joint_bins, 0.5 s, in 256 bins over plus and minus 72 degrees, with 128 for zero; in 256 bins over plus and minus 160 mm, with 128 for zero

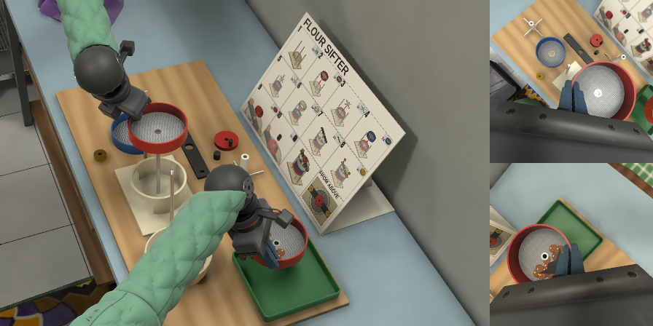R joints 101 22 -104 89 -108 75 82, 925 2 113, 46 -9 -88, -19 -98 0, 2. L joints 122 52 -110 128 87 -101 -50, 637 269 230, 24 40 -88, 85 -52 0, 2. Torso joints 562. Base. Camera 779 -906 1369, 5 68 -73, 100 0 7

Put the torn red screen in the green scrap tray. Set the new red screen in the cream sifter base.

125 128 125 123 126 123 126 0 128 128 128 128 128 128 128 1 128 128 128 128
